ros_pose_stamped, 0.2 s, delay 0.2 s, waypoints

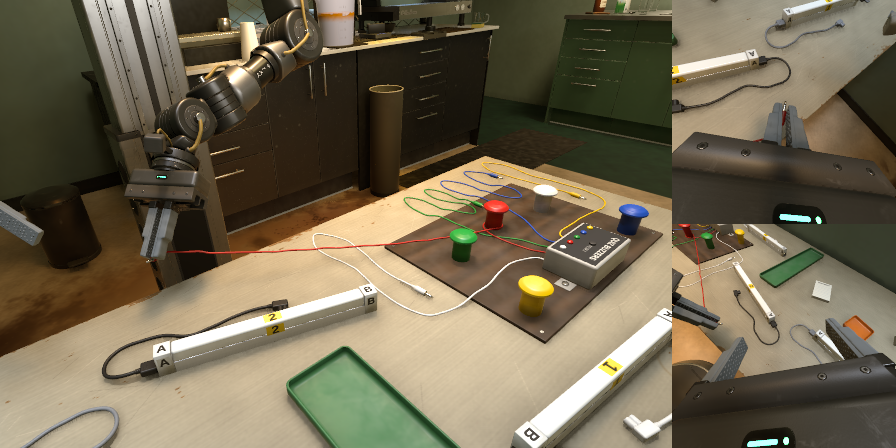R 424 -355 186, 71 47 -52, 68 -66 33, 110. L 396 -190 89, 45 -58 -68, -79 -62 0, 7. Base. Camera 956 -296 407, -67 54 -50, 65 76 -4
right_pose: {position: {x: 0.4236, y: -0.3555, z: 0.1864}, orientation: {x: -0.770, y: -0.410, z: -0.486, w: 0.044}}
right_gripper: {position: 0.1100}
left_pose: {position: {x: 0.3959, y: -0.1901, z: 0.0891}, orientation: {x: 0.824, y: -0.400, z: 0.360, w: 0.175}}
left_gripper: {position: 0.0072}
base: {forward: 0.0000, left: 0.0000, turn_left: 0.000}

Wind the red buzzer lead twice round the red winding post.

right_pose: {position: {x: 0.4237, y: -0.3553, z: 0.1867}, orientation: {x: -0.770, y: -0.410, z: -0.486, w: 0.044}}
left_pose: {position: {x: 0.3980, y: -0.1805, z: 0.0929}, orientation: {x: 0.824, y: -0.400, z: 0.361, w: 0.175}}
left_gripper: {position: 0.0000}
base: {forward: -0.0002, left: 0.0000, turn_left: 0.000}
